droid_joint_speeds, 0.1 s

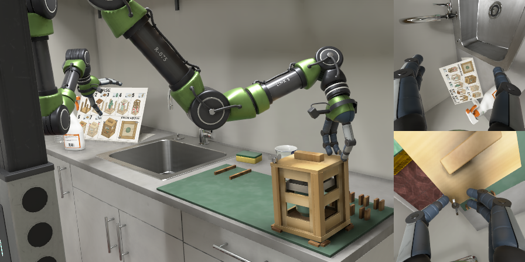R joints 30 30 82 -38 -105 -104, 536 -547 219, 4 5 -100, 46 89 6, 32, tips 0 -28 146, 12 22 146, -12 21 146. L joints 42 -3 130 0 -107 -42, 460 479 292, 82 16 -54, -57 18 -80, 126, tips 0 75 145, 12 -74 147, -12 -74 147. Torso joints 835. Base. Camera -473 -1132 559, 64 73 -23, 74 -67 -5

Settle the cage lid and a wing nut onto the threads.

[-0.03, -0.13, 0.39, -0.07, 0.10, -0.50, 0.85, 0.000, 0.015, -0.009, 0.000, 0.004, -0.010, 0.000, 0.000, 0.000, 0.02, 0.00, 0.00, 0.01, 0.00, -0.01, 0.00, 0.000, 0.000, 0.000, 0.000, 0.000, 0.000, 0.000, 0.000, 0.000, 0.000, 0.000, 0.000, 0.00]
